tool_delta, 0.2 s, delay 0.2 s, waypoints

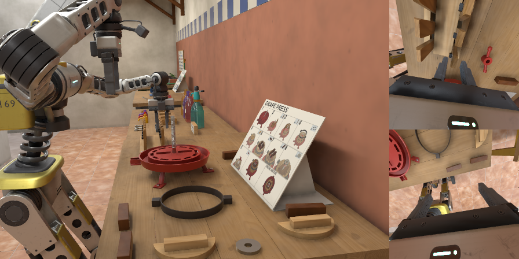R -208 73 845, 0 100 0, 14 0 -99, 110. L -154 304 1453, 0 100 0, 99 0 15, 30. Base. Camera 445, -1 22 98, 100 3 0

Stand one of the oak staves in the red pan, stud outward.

R500500500 L500500525500499502470 B500500500
